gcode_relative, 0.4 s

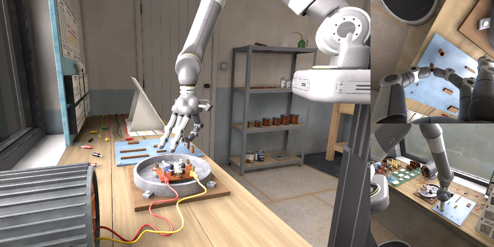R 518 -11 34, 0 0 -100, 50 87 0, 5, tips 0 -16 158, 30 111 168, 0 12 161, -30 108 170. Base. Camera 339 792 286, 23 -95 -22, -97 -23 0

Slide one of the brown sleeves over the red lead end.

G91 G1 X-2.7 Y58.7 Z29.2 A0.1 B-0.2 C-2.7 S0.0
M100 (index) 0.0 -4.8 2.6
